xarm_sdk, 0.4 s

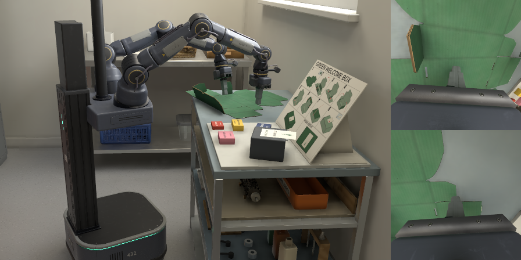R 584 -415 42, 0 1 -100, -5 -100 -1, 0. L 553 -183 35, -2 -33 -94, -5 -94 33, 0. Base. Camera -595 -1858 554, 48 81 -34, 87 -50 2
right.set_servo_cartesian([583.7, -414.8, 42.4, -179.6, 0.1, -3.1])
right.set_gripper_position(0)
left.set_servo_cartesian([553.3, -183.2, 34.9, 160.5, 0.1, -3.1])
left.set_gripper_position(0)
base.move(0.0, 0.0, 0.0)

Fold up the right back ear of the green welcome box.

right.set_servo_cartesian([586.8, -432.4, 40.5, -179.8, 0.0, -3.1])
right.set_gripper_position(9)
left.set_servo_cartesian([557.1, -199.1, 12.2, 160.1, 0.1, -3.1])
